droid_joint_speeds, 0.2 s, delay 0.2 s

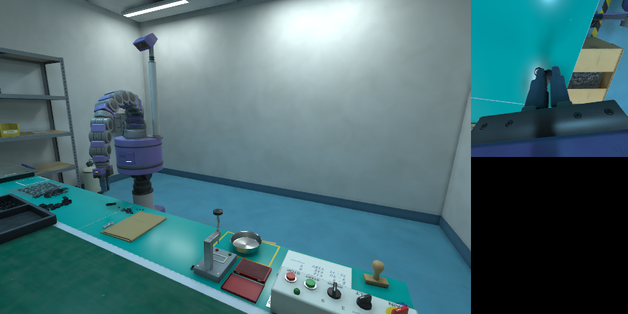R joints -43 22 19 17 -21 15 -77, 569 212 82, -2 0 -100, -99 -17 2, 11. Torso joints 131. Base. Camera 1507 1184 520, -94 -25 -21, -26 97 1

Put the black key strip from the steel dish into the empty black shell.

[0.04, 0.11, -0.13, -0.09, 0.38, 0.03, -0.71, 0.91, 0.000, 0.000, 0.000, 0.00]
